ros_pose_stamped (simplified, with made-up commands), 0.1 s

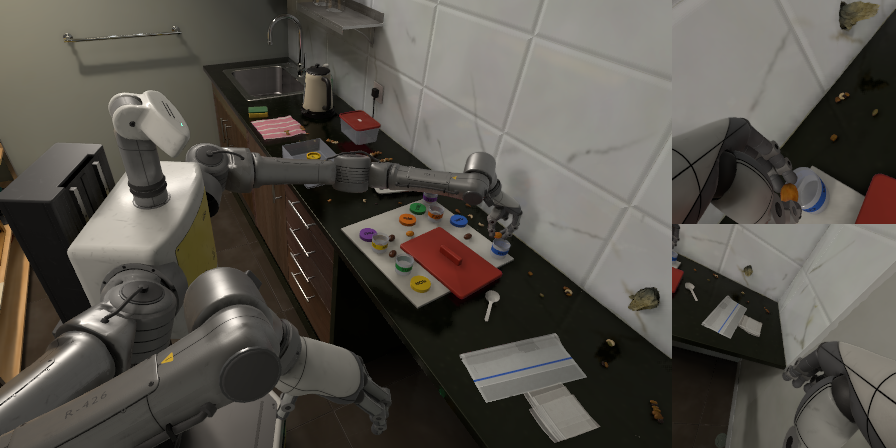R 402 -380 315, 0 0 -100, 100 0 0, 104, tips 9 -10 133, 25 112 135, 6 113 135, -11 113 131. L 902 290 85, -2 -1 -100, -100 -9 2, 18, tips 16 -34 134, 26 -67 136, 7 -68 135, -11 -45 64. Base. Camera 390 -676 855, 3 79 -61, 100 0 4
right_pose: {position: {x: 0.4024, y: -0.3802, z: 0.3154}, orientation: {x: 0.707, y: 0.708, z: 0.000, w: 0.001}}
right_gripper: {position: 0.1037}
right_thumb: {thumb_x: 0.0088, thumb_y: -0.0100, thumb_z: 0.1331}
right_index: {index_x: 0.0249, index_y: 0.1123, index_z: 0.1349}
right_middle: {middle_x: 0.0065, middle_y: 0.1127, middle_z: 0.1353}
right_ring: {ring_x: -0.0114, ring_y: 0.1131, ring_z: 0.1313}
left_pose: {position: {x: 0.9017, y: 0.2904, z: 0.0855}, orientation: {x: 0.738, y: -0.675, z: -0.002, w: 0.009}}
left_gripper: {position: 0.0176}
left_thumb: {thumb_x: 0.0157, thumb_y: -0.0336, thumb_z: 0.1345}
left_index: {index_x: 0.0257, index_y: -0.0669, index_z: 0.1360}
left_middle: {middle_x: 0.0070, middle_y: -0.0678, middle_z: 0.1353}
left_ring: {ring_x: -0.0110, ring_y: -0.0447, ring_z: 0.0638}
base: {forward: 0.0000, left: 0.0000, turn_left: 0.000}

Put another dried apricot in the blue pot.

right_pose: {position: {x: 0.4023, y: -0.3808, z: 0.3152}, orientation: {x: 0.707, y: 0.707, z: 0.000, w: 0.000}}
right_index: {index_x: 0.0249, index_y: 0.1122, index_z: 0.1349}
left_pose: {position: {x: 0.9198, y: 0.2805, z: 0.0725}, orientation: {x: 0.739, y: -0.674, z: 0.001, w: 0.000}}
left_gripper: {position: 0.0030}
left_thumb: {thumb_x: 0.0156, thumb_y: -0.0395, thumb_z: 0.1329}
left_index: {index_x: 0.0256, index_y: -0.0641, index_z: 0.1346}
left_middle: {middle_x: 0.0069, middle_y: -0.0650, middle_z: 0.1343}
left_ring: {ring_x: -0.0110, ring_y: -0.0447, ring_z: 0.0636}
